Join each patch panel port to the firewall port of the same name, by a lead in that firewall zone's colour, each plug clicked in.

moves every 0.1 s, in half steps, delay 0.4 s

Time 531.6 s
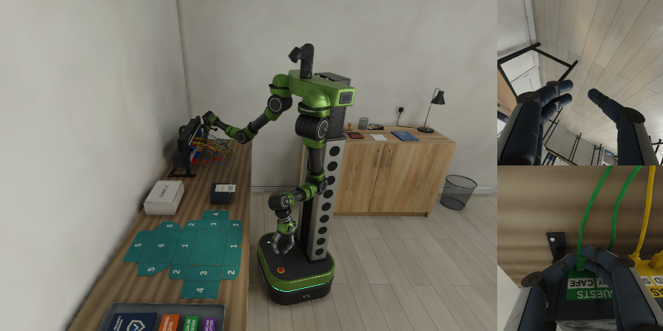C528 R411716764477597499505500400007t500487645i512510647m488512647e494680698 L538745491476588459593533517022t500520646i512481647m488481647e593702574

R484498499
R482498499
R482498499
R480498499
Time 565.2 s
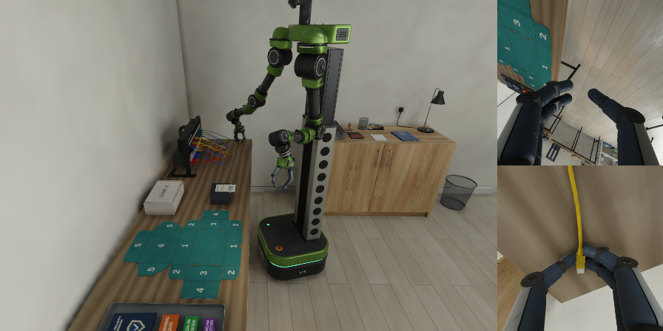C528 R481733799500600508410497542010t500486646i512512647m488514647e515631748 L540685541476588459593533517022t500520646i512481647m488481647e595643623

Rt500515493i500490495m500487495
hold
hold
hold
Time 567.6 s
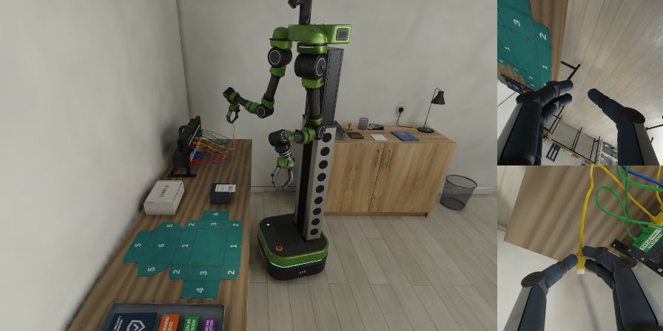C528 R463683785479598494424480438006t500488644i512511646m488513647e529643727 L540685541476588459593533517022t500520646i512481647m488481647e595643623

R390498441514432495500
R389500455516436495500
R398506469516444495500
R409514480514450495500
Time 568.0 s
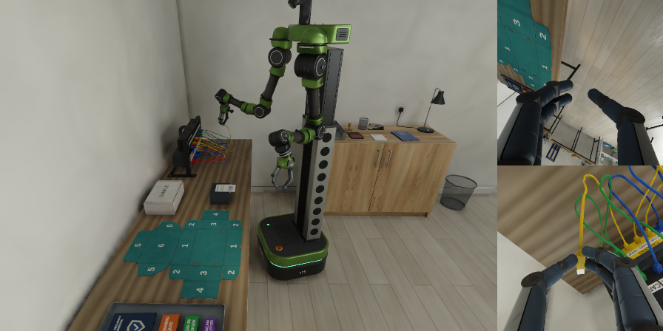C528 R447683771484598491454485413006t500488644i512511646m488513647e524642724 L540685541476588459593533517022t500520646i512481647m488481647e595643623

R427520487512458497500
R444522494510468497500
R466516496508480499500
hold
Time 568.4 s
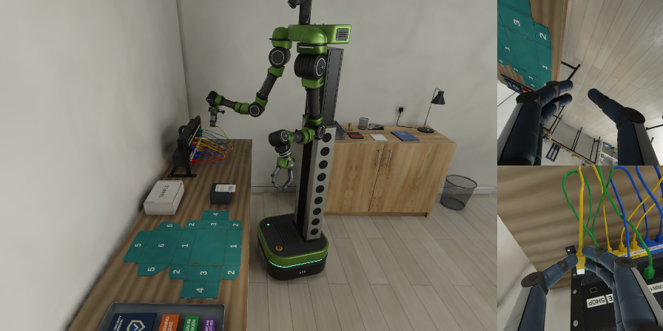C528 R429683765490599495486494401006t500488644i512511646m488513647e514639723 L540685541476588459593533517022t500520646i512481647m488481647e595643623

hold
hold
hold
hold
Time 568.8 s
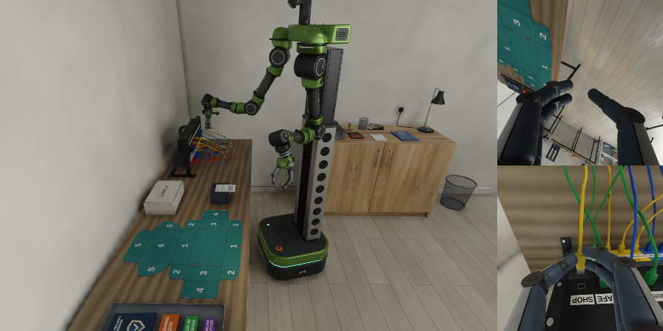C528 R420687763493600499503499400006t500488644i512511646m488513647e508636723 L540685541476588459593533517022t500520646i512481647m488481647e595643623

hold
R492498503492496501500
R482498505486494501500
R473498508480494501500
R472498506478494499500
R474498504
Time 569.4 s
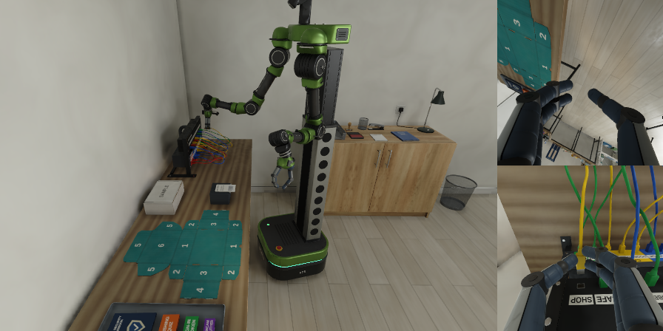C528 R420687763493600500504500400006t500488644i512511646m488513647e507636722 L540685541476588459593533517022t500520646i512481647m488481647e595643623

R478498503490498499500
R484498501
R488496499
R490496499500500502500
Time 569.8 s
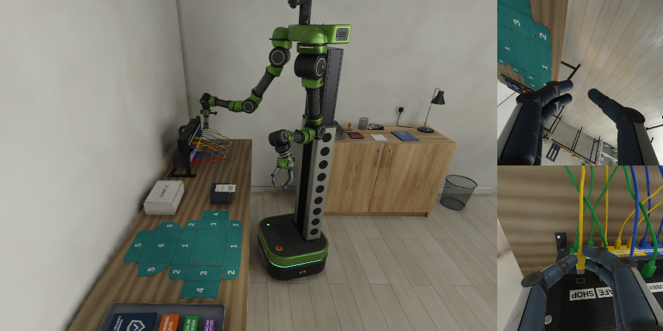C528 R415687764493599489507490401006t500488644i512511646m488513647e503633725 L540685541476588459593533517022t500520646i512481647m488481647e595643623

R490496499
R490498499
R490498499
R490498499
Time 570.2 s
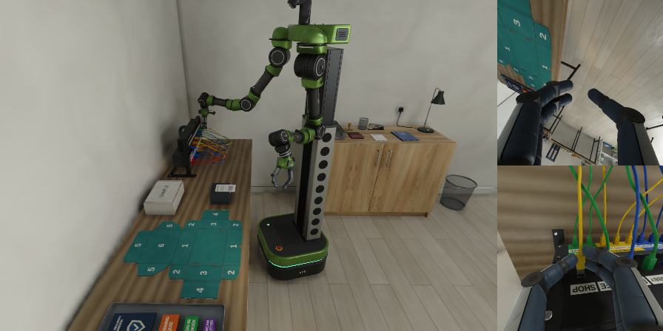C528 R412687765494599486508487401006t500488644i512511646m488513647e499630727 L540685541476588459593533517022t500520646i512481647m488481647e595643623

R490496499
R490498499
R490498499
R492498499
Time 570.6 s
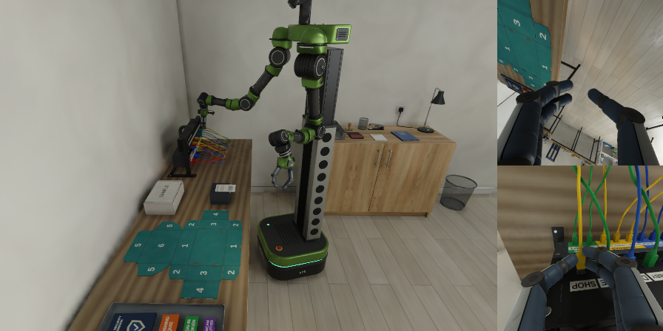C528 R411687765493599486508487401006t500489644i512511646m488513647e498629728 L540685541476588459593533517022t500520646i512481647m488481647e595643623

hold
hold
hold
hold
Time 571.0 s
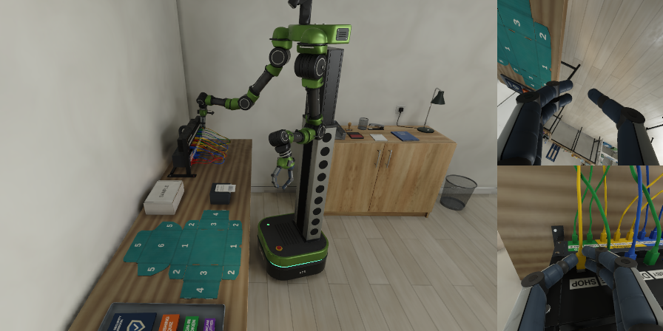C528 R410687765493599486508487401006t500489644i512511646m488513647e497628728 L540685541476588459593533517022t500520646i512481647m488481647e595643623

R492498499500500506500
R490500499501500512500
R488500499
R484500499t500512495i500490496m500487495
R480498501500500506500m500488495
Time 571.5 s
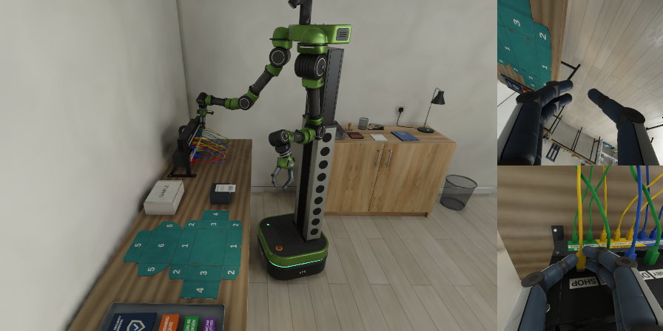C528 R410687764493599486508487401006t500489644i512511646m488513647e496628728 L540685541476588459593533517022t500520646i512481647m488481647e595643623

R478498501
R474498500
R478500501t500511495
hold
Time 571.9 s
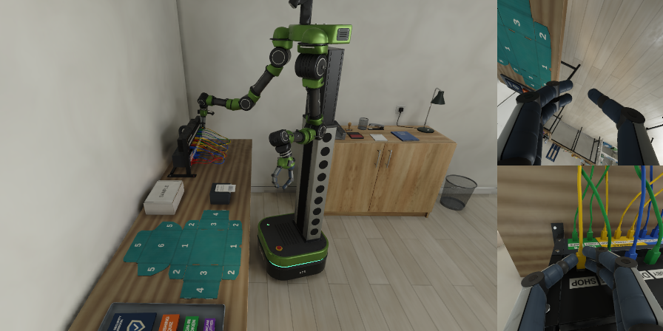C528 R409688765489599486508487401006t500489644i512511646m488513647e498629727 L540685541476588459593533517022t500520646i512481647m488481647e595643623

hold
hold
hold
R492500499
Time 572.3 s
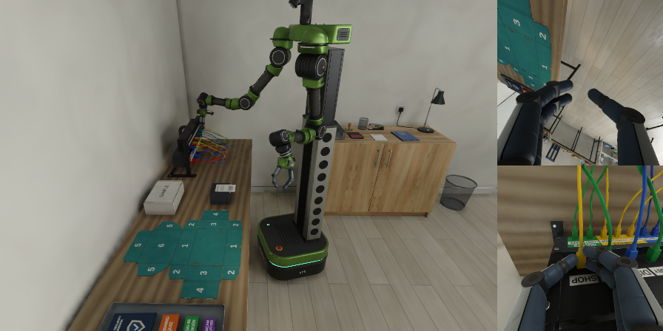C528 R408687765489598486509487401007t500489644i512512646m488514647e497628728 L540685541476588459593533517022t500520646i512481647m488481647e595643623

R502500498t500510496i500490497
R502500498t500506498i500494498m500492497
R502500498t500498501i500502500m500500499
Rt500492501i500507500m500505499
Rt500491501i500508500m500506499
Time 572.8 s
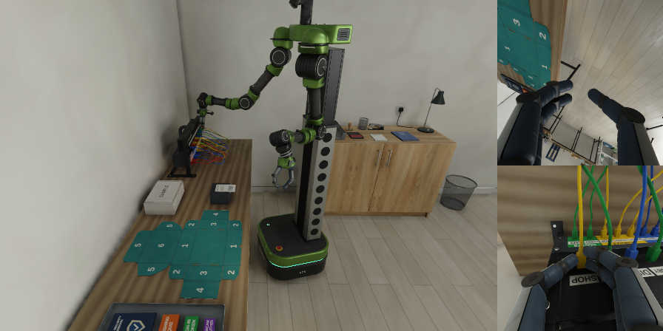C528 R408687765489598486509487401007t500489644i512512646m488514647e497628728 L540685541476588459593533517022t500520646i512481647m488481647e595643623

Rt500493501i500507501m500505500
Rt500497501i500503501m500504501
Ri500500501m500503501
Rt500501500i500499500
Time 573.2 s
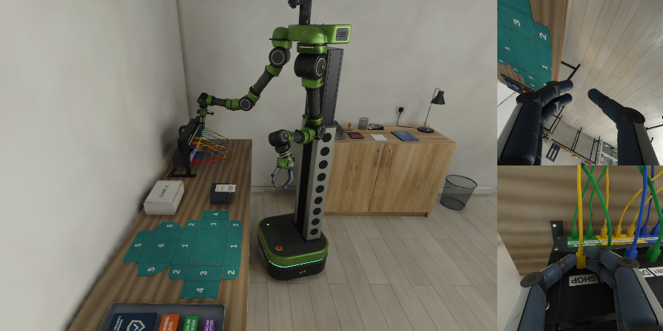C528 R408687764488598486509487401012t500485645i512514646m488515647e498629727 L540685541476588459593533517022t500520646i512481647m488481647e595643623

Rm500501500
Rm500499500
hold
hold
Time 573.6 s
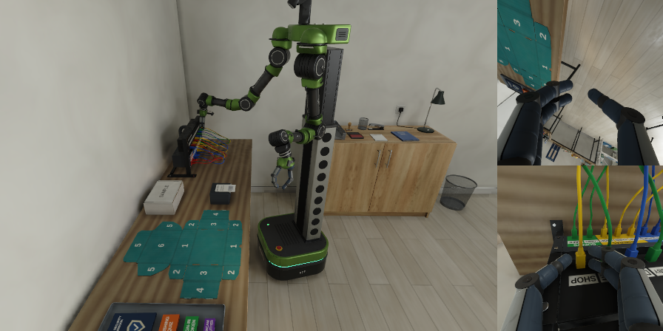C528 R408688764488598486509487401024t500479646i512520647m488520647e498630727 L540685541476588459593533517022t500520646i512481647m488481647e595643623

R512478503
R524458506
R546442507
R572440505
R600452501
R624470498
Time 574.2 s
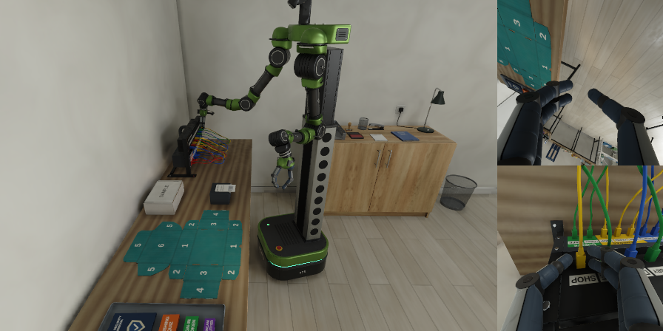C528 R409686765488598486509487401022t500480646i512519647m488519647e499630727 L540685541476588459593533517022t500520646i512481647m488481647e595643623

R639486495
R643496493
R643500493
R641502491
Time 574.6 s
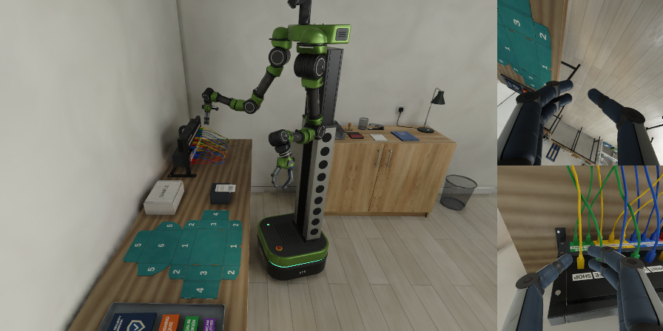C528 R420678766487598486509487401022t500480646i512519647m488519647e506634726 L540685541476588459593533517022t500520646i512481647m488481647e595643623

R633502493
R621502492
R605500495
R586500496
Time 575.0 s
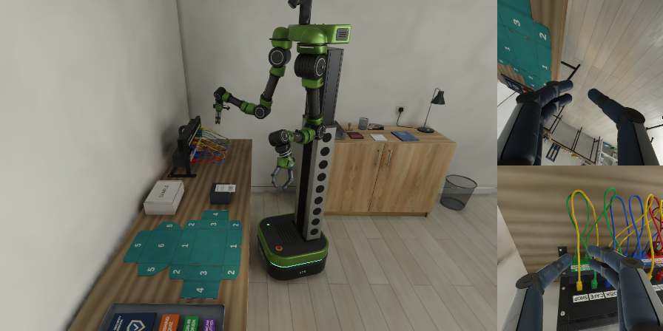C528 R442677765487598486509487401022t500480646i512519647m488519647e524642722 L540685541476588459593533517022t500520646i512481647m488481647e595643623

R558500496
R532500498
hold
hold
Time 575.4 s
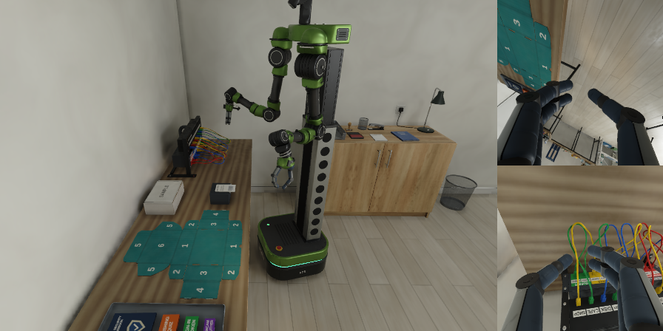C528 R461677764487598486509487401022t500480646i512519647m488519647e540646716 L540685541476588459593533517022t500520646i512481647m488481647e595643623

hold
hold
hold
R502500500
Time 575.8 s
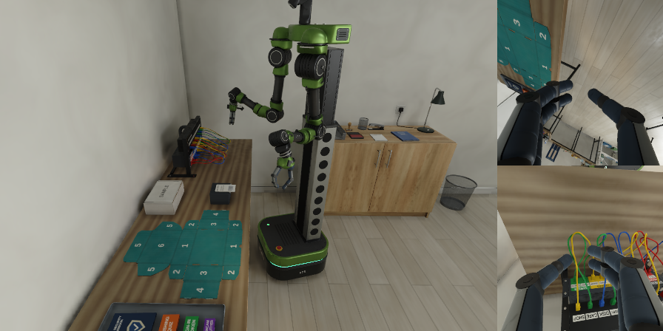C528 R466677763488598486509487401022t500480646i512519647m488519647e546647713 L540685541476588459593533517022t500520646i512481647m488481647e595643623

R502500502
hold
hold
hold
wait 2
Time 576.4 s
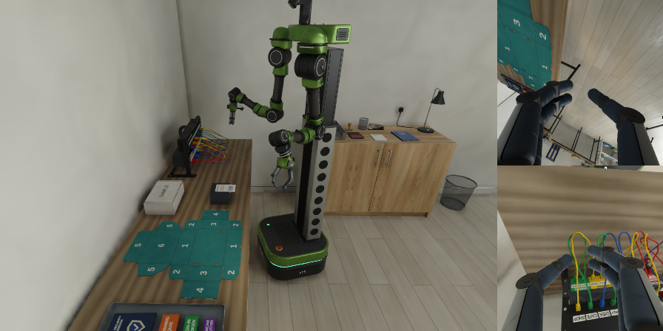C528 R466678764488598486509487401022t500480646i512519647m488519647e545647713 L540685541476588459593533517022t500520646i512481647m488481647e595643623

hold
hold
hold
hold
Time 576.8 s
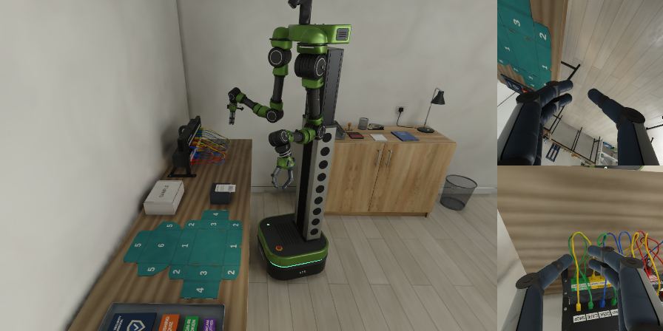C528 R466678764488598486509487401022t500480646i512519647m488519647e545647713 L540685541476588459593533517022t500520646i512481647m488481647e595643623

hold
hold
hold
hold
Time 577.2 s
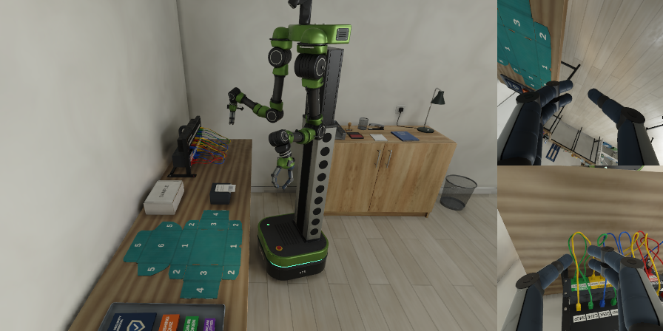C528 R466678764488598486509487401022t500480646i512519647m488519647e545647713 L540685541476588459593533517022t500520646i512481647m488481647e595643623

done
